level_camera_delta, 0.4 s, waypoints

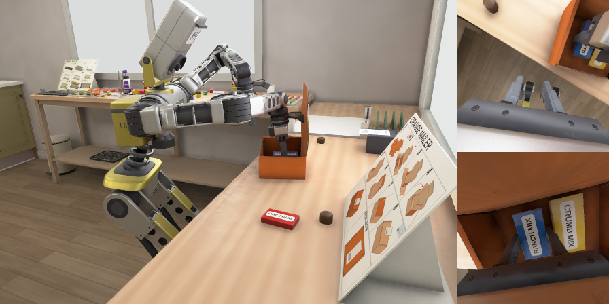R 195 428 1182, 13 99 -3, -15 0 -99, 50. L 85 333 1330, 17 98 -2, -12 0 -99, 40. Base. Camera 466, -1 33 94, 100 4 0

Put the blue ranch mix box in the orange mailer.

R503520499500500499515 L500500500
